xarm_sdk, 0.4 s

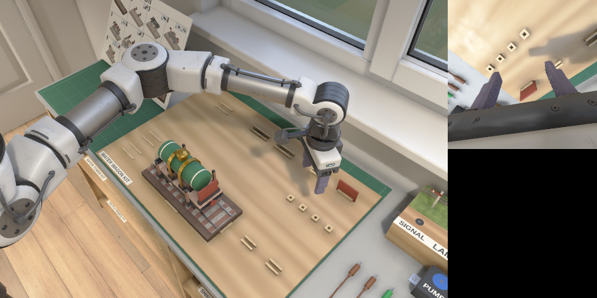R 752 -288 117, -1 0 -100, 64 77 -1, 70. Base. Camera 236 -476 817, 49 44 -75, 62 -78 -5
arm.set_servo_cartesian([751.6, -288.1, 117.4, -179.7, -0.3, 140.3])
arm.set_gripper_position(543)
base.move(0.0, 0.0, 0.0)

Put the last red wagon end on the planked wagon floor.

arm.set_servo_cartesian([805.2, -340.8, 96.4, -180.1, -0.2, 158.7])
